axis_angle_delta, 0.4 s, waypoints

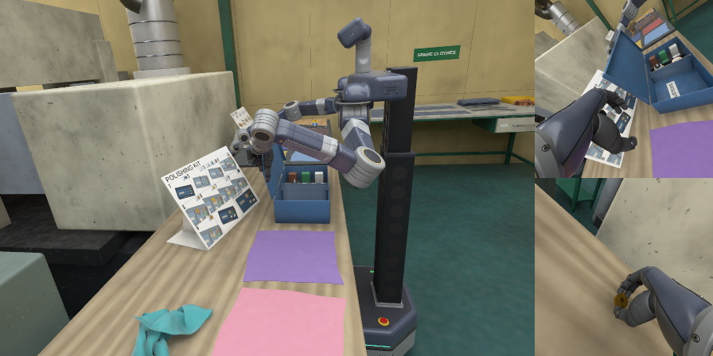R 732 -210 41, 1 0 -100, 99 11 2, 22, tips 16 28 124, 24 65 125, 6 64 125, -10 42 56, -22 42 51. L 381 412 267, 6 -17 -98, -34 92 -18, 55, tips 15 -12 124, 24 -82 125, 6 -82 125, -10 -40 66, -21 -40 60. Base. Camera 193 1343 603, 18 -92 -35, -98 -17 -8

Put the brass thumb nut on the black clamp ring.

right position: -13.9 -3.5 5.6; rotation: -0.03 0.05 1.00 19.9; gripper: 0.7; thumb: 0.1 1.5 -0.4; index: -0.2 -0.8 -0.2; middle: 0.1 -0.6 -0.2; ring: 0.0 0.1 -0.1; little: 0.0 0.0 0.1
left position: 0.0 0.0 0.0; gripper: 5.5; thumb: 0.0 0.1 0.0; index: 0.0 0.0 0.0; middle: 0.0 0.1 0.0; ring: 0.0 0.0 0.0; little: 0.0 0.0 0.0
base: 0.0 0.0 0.0
